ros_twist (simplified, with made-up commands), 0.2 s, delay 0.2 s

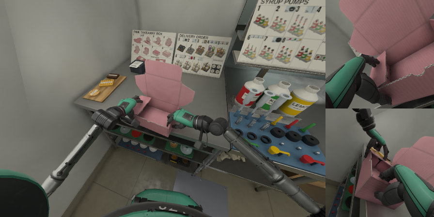R 430 14 53, 21 41 -89, 43 78 46, 5, tips 13 35 124, 29 54 126, 6 56 126, -10 43 56, -22 42 50. L 486 208 66, 38 -3 -92, -91 15 -38, 94, tips 15 1 125, 25 -109 123, 7 -108 123, -10 -42 59, -21 -40 53. Base. Head 7 42. Camera 116 17 508, 68 8 -73, 12 -99 -1

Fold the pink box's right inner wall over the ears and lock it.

right_twist: {linear: {x: 0.000, y: 0.000, z: 0.000}, angular: {x: -0.01, y: 0.01, z: 0.00}}
right_gripper: {position: 0.000}
right_thumb: {thumb_x: 0.004, thumb_y: -0.001, thumb_z: 0.006}
right_index: {index_x: 0.000, index_y: 0.000, index_z: 0.000}
right_middle: {middle_x: 0.000, middle_y: 0.000, middle_z: 0.000}
right_ring: {ring_x: 0.000, ring_y: 0.000, ring_z: 0.000}
right_little: {little_x: 0.000, little_y: 0.000, little_z: 0.000}
left_twist: {linear: {x: 0.000, y: 0.000, z: 0.000}, angular: {x: 0.00, y: 0.00, z: 0.00}}
left_gripper: {position: 0.079}
left_thumb: {thumb_x: 0.000, thumb_y: 0.000, thumb_z: 0.000}
left_index: {index_x: 0.000, index_y: 0.000, index_z: 0.000}
left_middle: {middle_x: 0.000, middle_y: 0.000, middle_z: 0.000}
left_ring: {ring_x: 0.000, ring_y: 0.000, ring_z: 0.000}
left_little: {little_x: 0.000, little_y: 0.000, little_z: 0.000}
cmd_vel: {linear: {x: 0.000, y: 0.000}, angular: {z: 0.00}}
head: {pan: 0.00, tilt: 0.00}
